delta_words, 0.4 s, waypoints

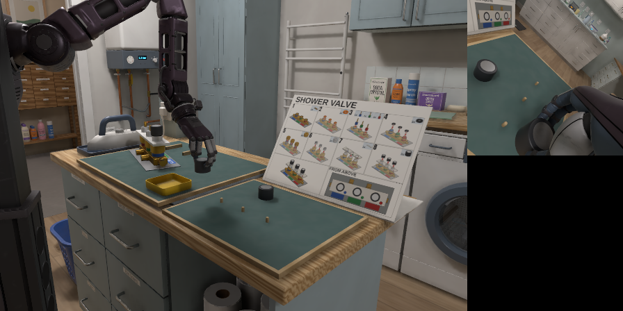R -80 255 868, 1 100 0, 70 0 -71, 35, tips 13 15 104, 20 62 105, 5 62 105, -9 35 47, -18 35 43. Base. Camera 372, 0 27 96, 100 0 0

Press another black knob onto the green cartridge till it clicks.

R left 82 up 41 away 144 ccw 14 close 14t502525493i499487497m499488496r500500500l500500500 B500500500
